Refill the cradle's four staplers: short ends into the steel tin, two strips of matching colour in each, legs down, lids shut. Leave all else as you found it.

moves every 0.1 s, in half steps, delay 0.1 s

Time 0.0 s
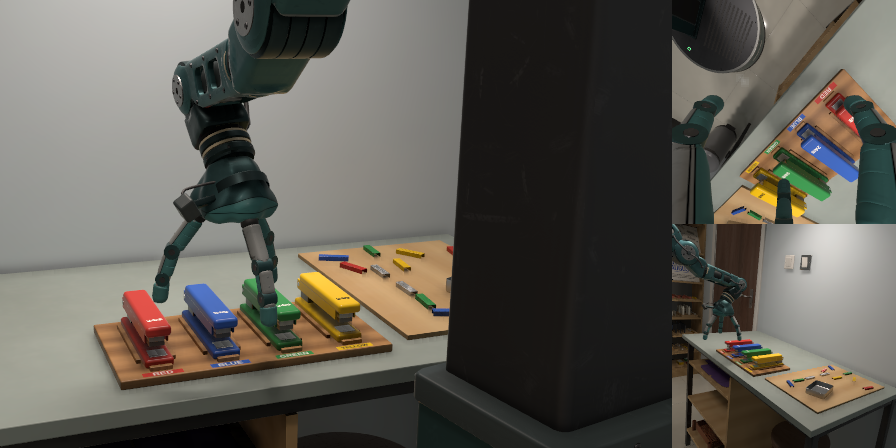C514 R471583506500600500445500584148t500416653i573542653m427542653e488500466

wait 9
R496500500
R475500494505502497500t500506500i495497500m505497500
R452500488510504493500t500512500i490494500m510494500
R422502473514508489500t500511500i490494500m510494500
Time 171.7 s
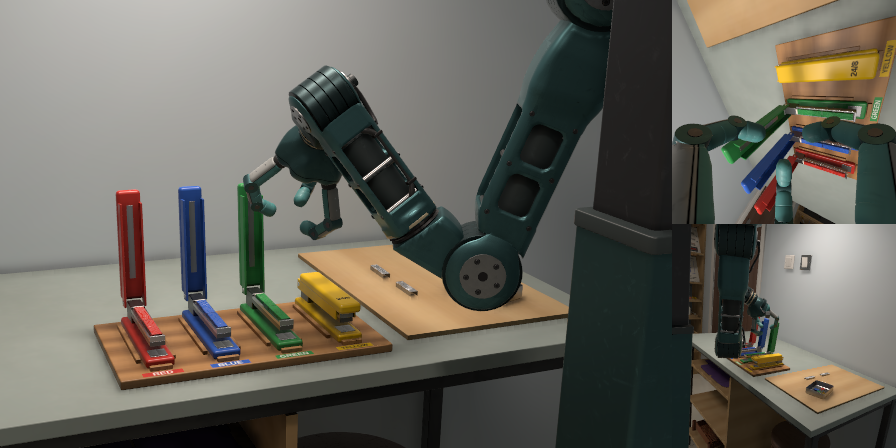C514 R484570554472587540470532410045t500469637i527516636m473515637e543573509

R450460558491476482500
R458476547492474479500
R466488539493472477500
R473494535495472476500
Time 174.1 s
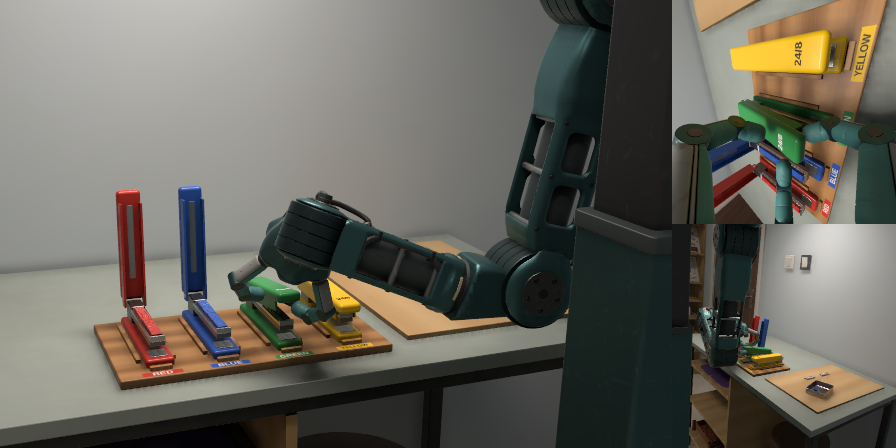C514 R483595536474576560480556420045t500469637i527516636m473515637e556576504

R508520480504500503500
R514508469
R511502477
hold
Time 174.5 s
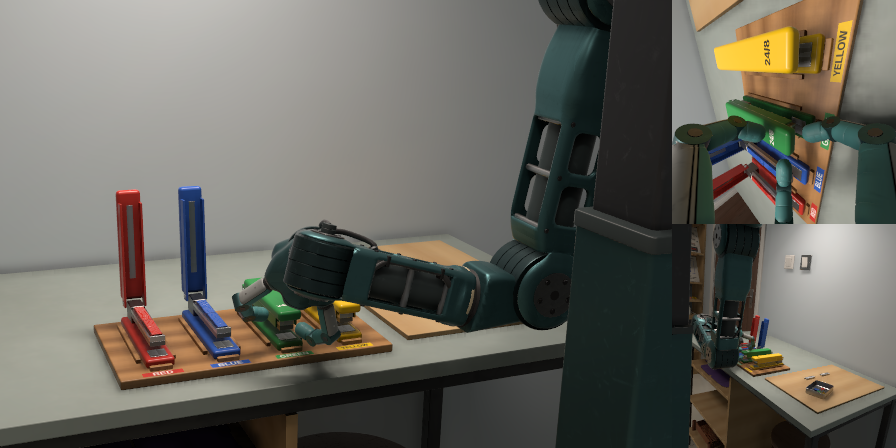C514 R485599532473574562479558421045t500469637i527516636m473515637e558577503

hold
hold
hold
hold
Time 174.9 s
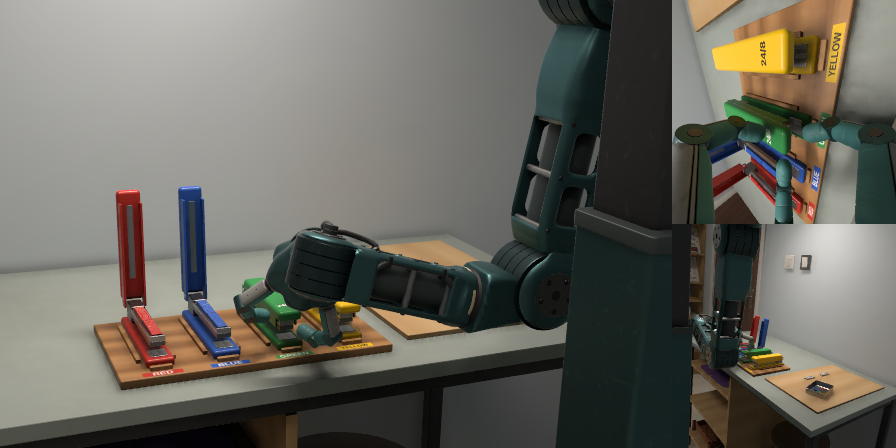C514 R485599531473574561479558421045t500469637i527516636m473515637e558577503

R496474493498498496500
R489450492495496494500
R470430508486496489500
R453420527480498485500
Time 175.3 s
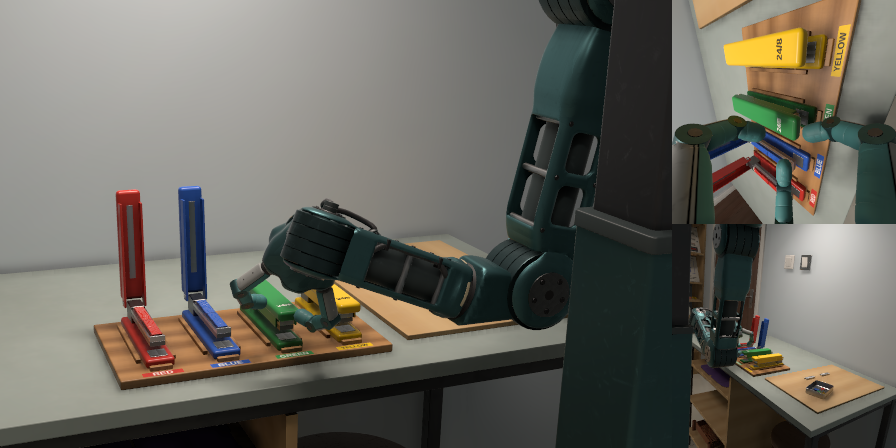C514 R484592530475577558483556419045t500469637i527516636m473515637e556576502

R440420547477504489500
R438426559473508495500
R439430567474504502500
R442432568478498504500
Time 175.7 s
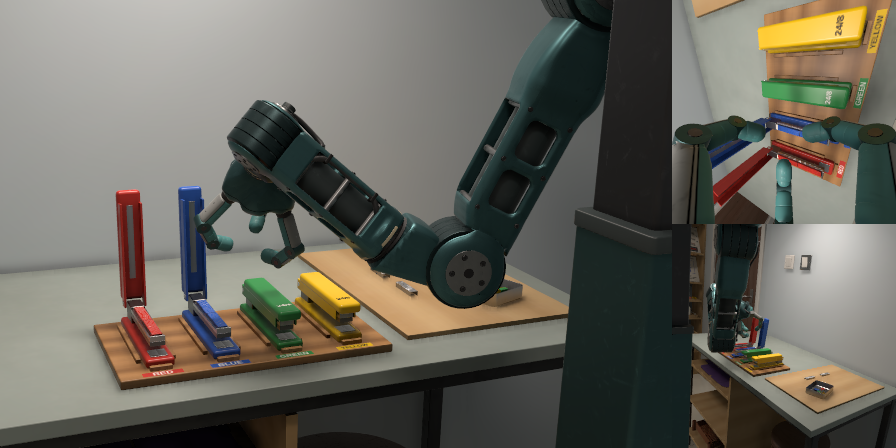C514 R471576540481588543484540410045t500469637i527516636m473515637e536571503

R440438569481490502500
R438444568485482496500
R440460565489476487500
R446476558493474481500
